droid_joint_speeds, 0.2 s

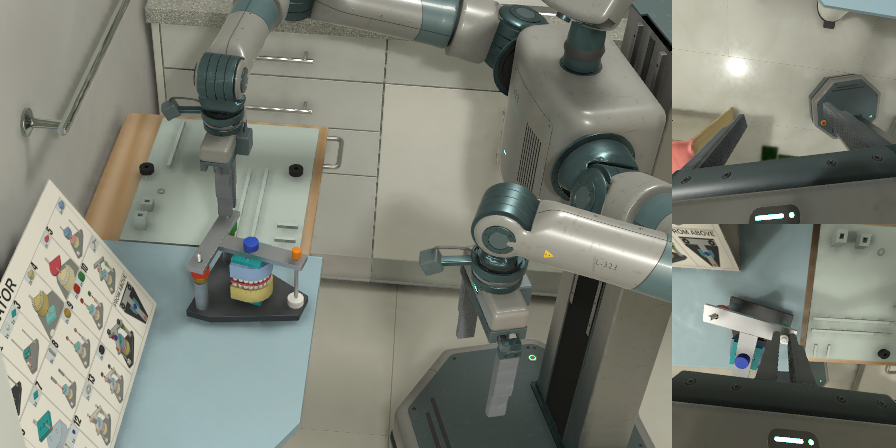R joints 102 17 -93 85 -78 92 -91, 638 -30 149, 0 0 -100, -36 -93 0, 14. L joints 18 114 1 123 120 -93 30, 355 487 254, 0 0 -100, 0 -100 0, 128. Torso joints 607. Base. Camera 757 1380 1319, -16 -74 -65, -98 19 3

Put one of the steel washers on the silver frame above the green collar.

[-0.07, 0.02, -0.03, 0.05, -0.06, -0.06, 0.02, 1.00, 0.00, 0.00, 0.00, 0.00, 0.00, 0.00, 0.00, 0.00, 0.000, 0.000, 0.000, 0.00]
